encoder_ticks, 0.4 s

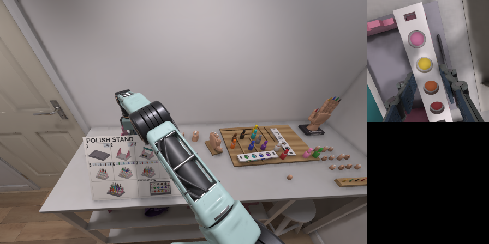R joints -38 65 -11 46 10 69 119, 595 379 85, 0 0 -100, -100 -2 0, 43. Torso joints 417. Base. Head -2 40. Camera 5 132 713, 76 -3 -65, -3 -100 0
1614,2793,1926,2577,2165,2828,3400,43,417,0,0,2048,2026,2507

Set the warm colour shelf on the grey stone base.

1614,2798,1926,2576,2165,2824,3400,33,417,0,0,2048,2025,2507
